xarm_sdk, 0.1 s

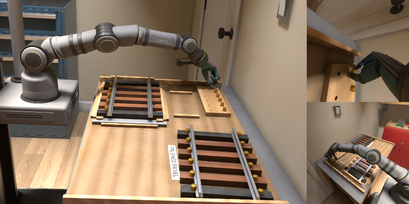R 743 82 47, 31 -33 -89, 73 68 0, 5, tips 13 27 104, 13 53 105, 6 36 62. Base. Camera 421 -1274 578, 5 91 -41, 100 -3 6
arm.set_servo_cartesian([743.3, 81.7, 47.4, 179.9, 27.0, 132.7])
arm.set_gripper_position(51)
arm.move_thumb(12.8, 27.4, 104.1)
arm.move_index(12.8, 53.2, 105.5)
arm.move_middle(5.6, 36.4, 61.9)
base.move(0.0, 0.0, 0.0)

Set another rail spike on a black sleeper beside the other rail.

arm.set_servo_cartesian([743.0, 81.4, 54.8, 179.9, 27.0, 132.7])
arm.set_gripper_position(25)
arm.move_thumb(12.8, 29.6, 105.1)
arm.move_index(12.8, 54.2, 105.4)
arm.move_middle(5.6, 36.4, 62.0)
base.move(0.0, 0.1, 0.0)
